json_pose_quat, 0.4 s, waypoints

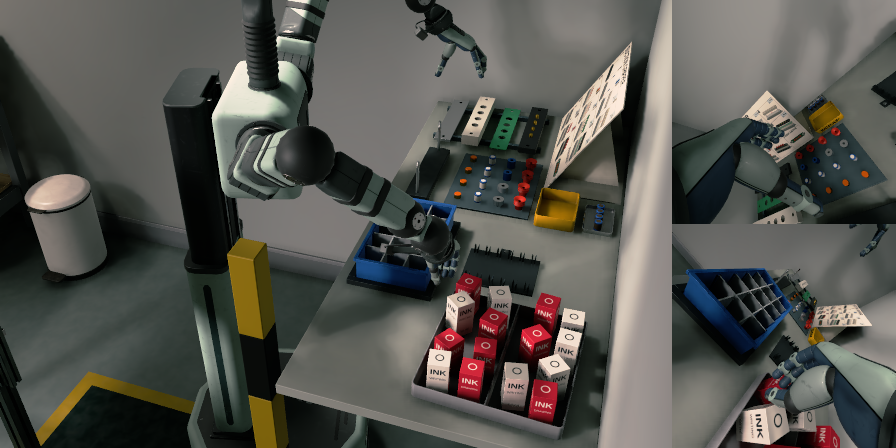R 423 -249 125, 5 2 -100, 30 95 3, 11, tips 13 27 105, 18 52 106, 3 50 105, -10 50 102. L 469 226 345, 0 0 -100, -100 0 0, 81, tips 13 10 103, 18 -89 104, 3 -89 105, -11 -90 102. Base. Camera 359 -1401 1076, -10 81 -58, 99 10 -3
{"right": {"position": [0.423, -0.249, 0.125], "rotation": [0.021, 0.154, 0.988, 0.014], "gripper": 0.011, "thumb": [0.013, 0.027, 0.105], "index": [0.018, 0.052, 0.106], "middle": [0.003, 0.050, 0.105], "ring": [-0.010, 0.050, 0.102]}, "left": {"position": [0.469, 0.226, 0.345], "rotation": [0.000, 0.707, -0.707, -0.001], "gripper": 0.081, "thumb": [0.013, 0.010, 0.103], "index": [0.018, -0.089, 0.104], "middle": [0.003, -0.089, 0.105], "ring": [-0.011, -0.090, 0.102]}, "base": [0.000, 0.000, 0.000]}

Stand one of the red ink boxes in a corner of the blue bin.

{"right": {"position": [0.423, -0.250, 0.125], "rotation": [0.019, 0.154, 0.988, 0.015], "gripper": 0.060, "thumb": [0.013, -0.010, 0.103], "index": [0.013, 0.089, 0.104], "middle": [0.005, 0.038, 0.065], "ring": [-0.008, 0.033, 0.057]}, "left": {"position": [0.469, 0.226, 0.344]}}
